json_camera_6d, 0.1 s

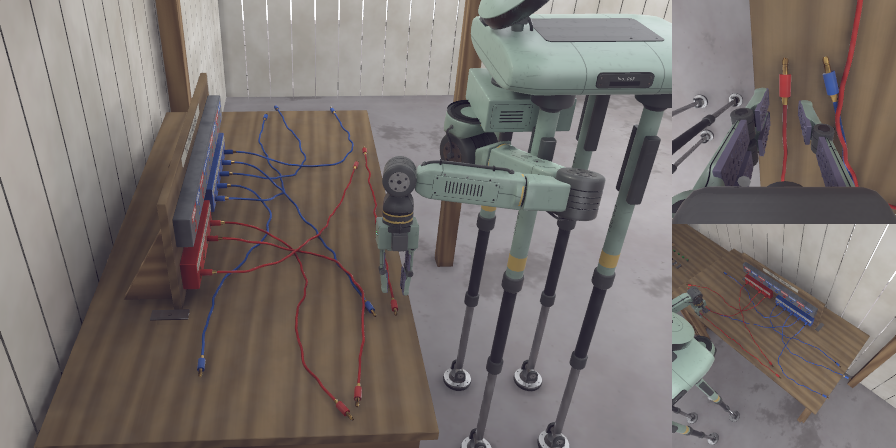R 127 129 1407, 0 92 40, -100 2 -5, 30. Base. Camera 938, 1 -83 -56
{"arm": {"position": [0.127, 0.129, 1.407], "rotation": [0.057, 0.403, -0.914, -0.998, 0.019, -0.054], "gripper": 0.030}, "base": [0.000, 0.000, 0.000]}

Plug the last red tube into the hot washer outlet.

{"arm": {"position": [0.127, 0.142, 1.412], "rotation": [0.057, 0.403, -0.913, -0.998, 0.020, -0.053], "gripper": 0.022}, "base": [0.000, 0.000, 0.000]}
